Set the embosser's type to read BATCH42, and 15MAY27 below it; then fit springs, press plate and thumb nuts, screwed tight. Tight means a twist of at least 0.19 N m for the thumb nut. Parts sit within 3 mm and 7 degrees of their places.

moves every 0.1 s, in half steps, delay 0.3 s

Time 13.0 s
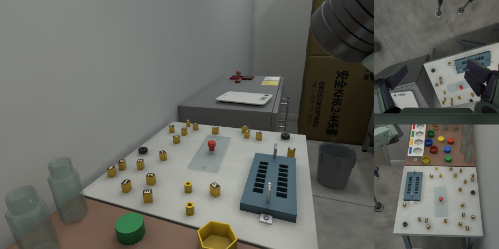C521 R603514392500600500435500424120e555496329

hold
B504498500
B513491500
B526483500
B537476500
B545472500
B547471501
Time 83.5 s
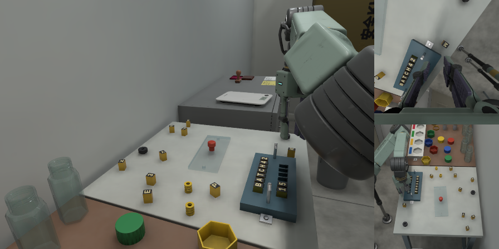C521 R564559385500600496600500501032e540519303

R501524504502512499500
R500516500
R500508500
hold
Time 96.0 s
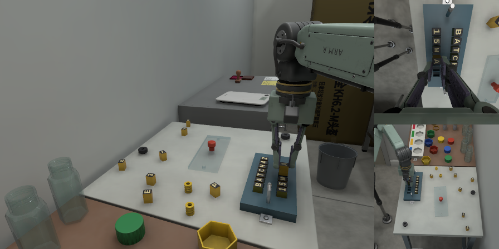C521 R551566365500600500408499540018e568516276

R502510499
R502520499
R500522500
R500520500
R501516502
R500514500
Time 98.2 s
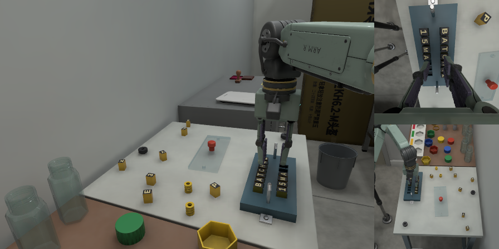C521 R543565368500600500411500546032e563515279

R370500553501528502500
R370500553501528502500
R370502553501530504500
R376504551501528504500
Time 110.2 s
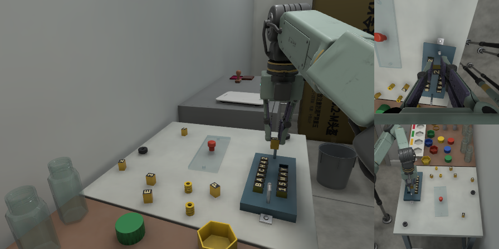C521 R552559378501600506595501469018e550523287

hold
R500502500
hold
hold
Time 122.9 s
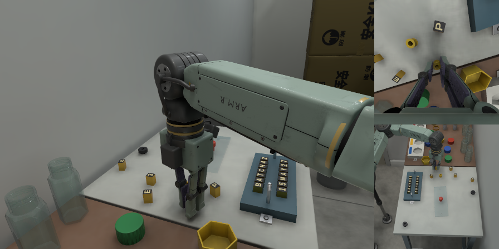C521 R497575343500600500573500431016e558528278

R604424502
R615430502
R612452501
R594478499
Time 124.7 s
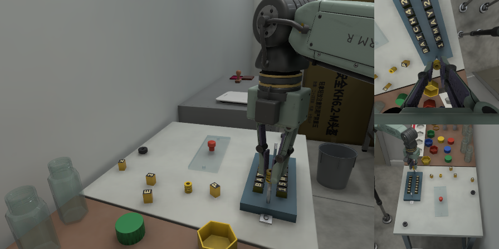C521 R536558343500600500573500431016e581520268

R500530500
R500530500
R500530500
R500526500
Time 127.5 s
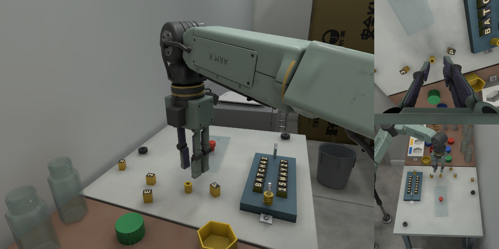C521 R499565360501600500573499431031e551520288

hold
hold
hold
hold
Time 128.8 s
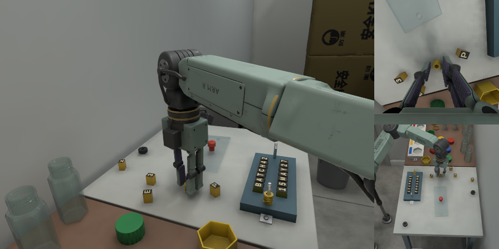C521 R497576361500600500573500432024e549525288

R503498501500500500495
R510486505500498500500
R523468510500492500500
R556446523500480500500e519454503
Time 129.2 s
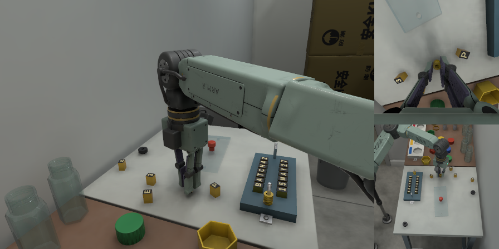C521 R497576361500600500573500432015e549525288

R588432538500468500500
R615426551499460498500e517458506
R628432557499456498500e500482511
R632450557501454497500e491488516
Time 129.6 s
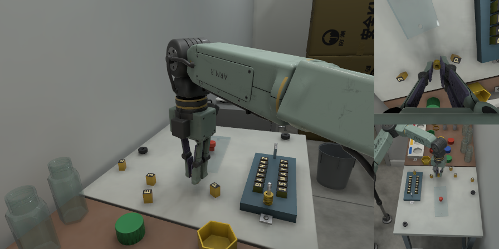C521 R503569364500600500578501437015e551520288

R630470556501454497500e485490521
R620488554501456497500e477494528
R606502546501462497500e478492532
R570514530501476497500e485494521
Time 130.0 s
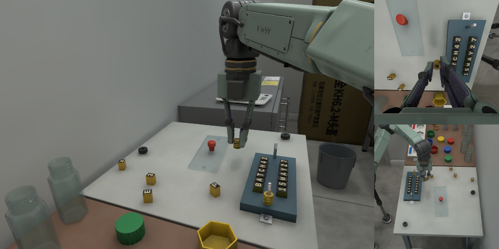C521 R530555375499600500594501465015e553513290

R536520516501486497500e482510514
R514520507e478526509
R503518503e481528505
R501510502e488518503
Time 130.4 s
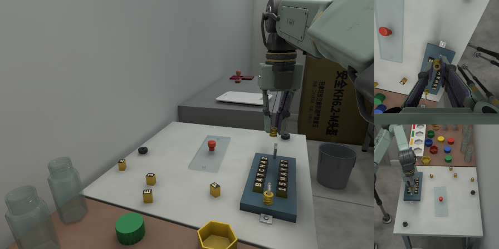C521 R552554384499600500600501491015e550510295

hold
hold
hold
hold
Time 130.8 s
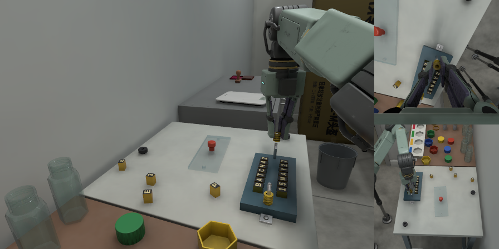C521 R554558385500600500600500494015e546515297

R499504498
R499510498
R498516501
R498520501
R500526500
R500530500500498500500
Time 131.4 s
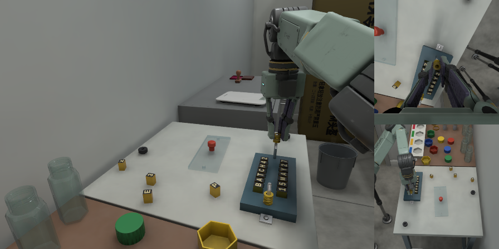C521 R554559385500600500600500494015e546516296

R500532500
R500532500
R500524500
R499518498
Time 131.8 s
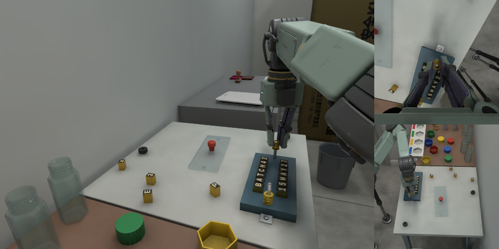C521 R554565385500600500600500494015e545518296

R500512500
R500506500500500500510
R500502500500500500509
hold
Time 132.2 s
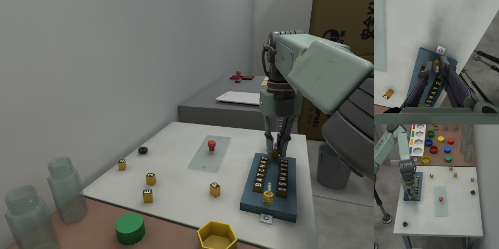C521 R554570385500600500600500495015e545520295

hold
hold
hold
hold
hold
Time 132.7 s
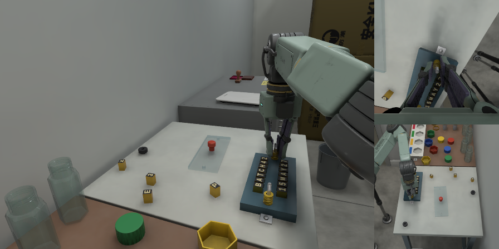C521 R554571385500600500600500495016e544520295

R500496500
R500484500
R500468500
R498446501
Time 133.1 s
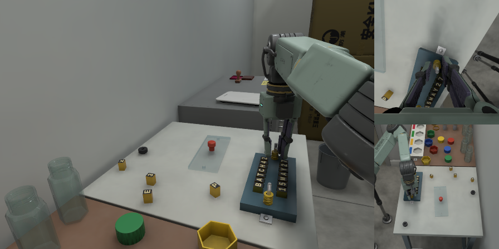C521 R553571385500600500600500495024e544520295

R494430502500496500514
R479426513500480500500
R458432523500458500500e498464529
R430452536500434500500e486472542
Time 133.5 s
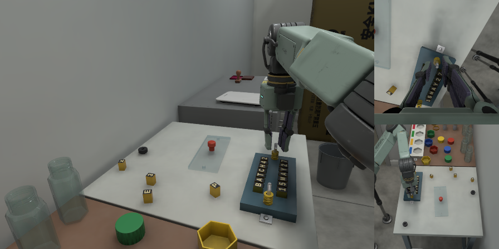C521 R553564385500600500600500495024e545518296

R407474547500414500500e474484553
R399498550500404500500e474486555
R398518551500402500500e468502556
R401538550499406503500e466510554
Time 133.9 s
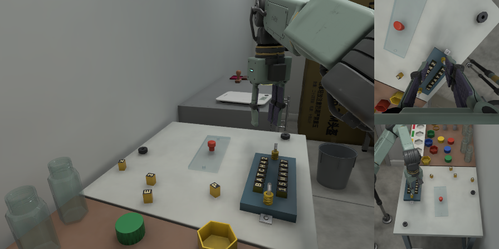C521 R544550390500600500597500525038e545510302

R414556545499420503500
R443562529501446502500e479520528
R471560514501472504500e475548508
R487550505e480546499
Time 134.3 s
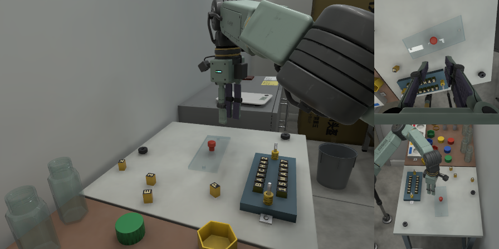C521 R523552401501600500557500582038e538510314

R496536501501498502500
R500518500
hold
hold
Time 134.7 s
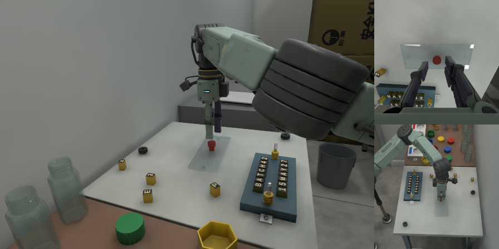C521 R514565405500600500533500594038e533517318

hold
hold
R500514500
R500526500
R500526500
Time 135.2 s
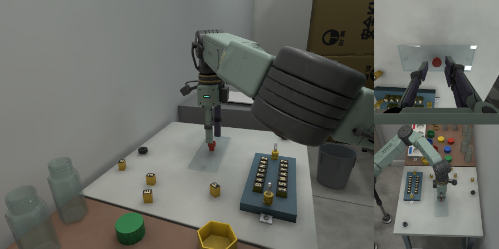C521 R514567405500600500533500594038e533518318

R503518501500500500480
R503510501
R500504500
hold
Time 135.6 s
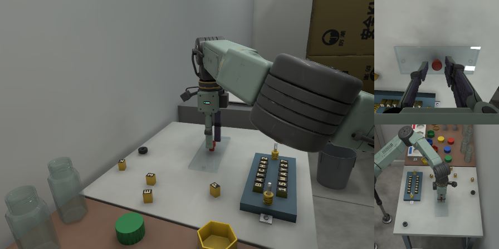C521 R514572405500600500533500594038e533520317

hold
hold
R500498500500500500495
R504486494
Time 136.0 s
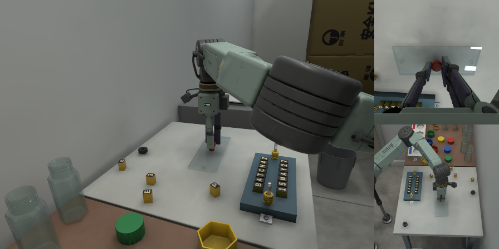C521 R515573406500600500533500594023e532520317

R512468482
R533444457500502500500
R549428433
R562426417500504500500
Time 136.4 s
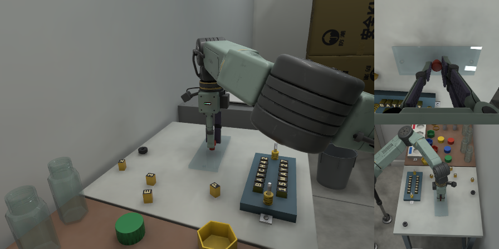C521 R515571405500600500533500594022e533520317

R569432408499506498500
R572448405e558500419
R572468405499504498500
R568488411497506499500
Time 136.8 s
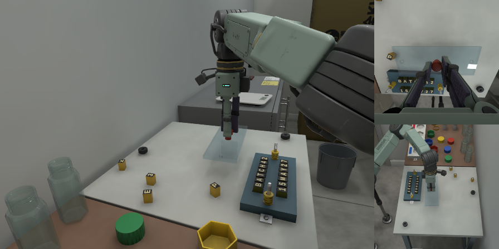C521 R526556390499600501535500594022e541514304

R558502423
R538514449499502496500e549510455
R519520473e541492473
R509520490e525490486
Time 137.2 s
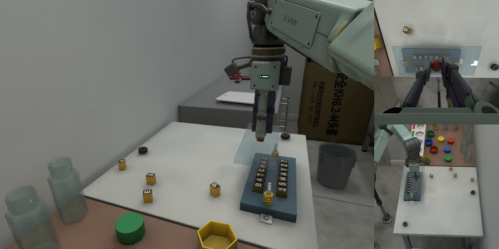C521 R541550370499600501539500592022e555516286

R501516497
hold
R500502500
hold
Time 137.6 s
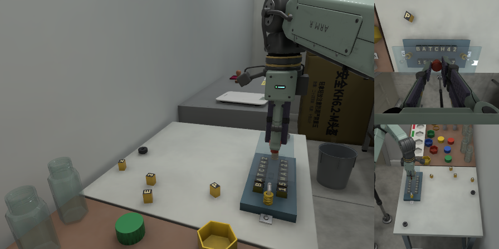C521 R545554364500600500539500592022e563517279

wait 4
R500502500500502500500
R500504500
R500508500
R500510500
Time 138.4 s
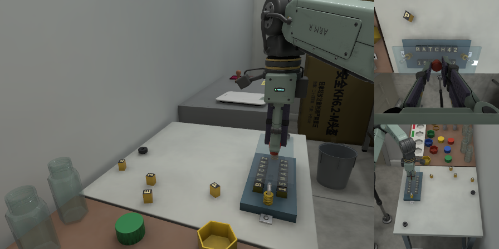C521 R545555364500600500539500592022e563517279

R500510500
R500510500
R500510500
R500510500
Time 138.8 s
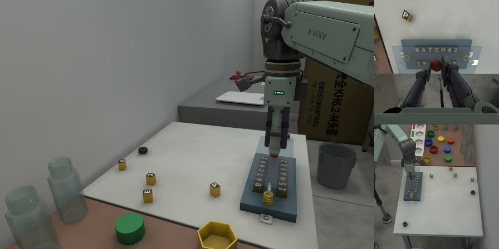C521 R545557364500600500540500592022e563518278

R500510500
R500512500
R500512500
R500510500
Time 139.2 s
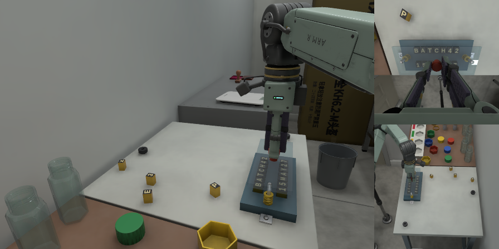C521 R545559364500600500540500592022e563519278

R500510500
R500508500
R500504500
hold
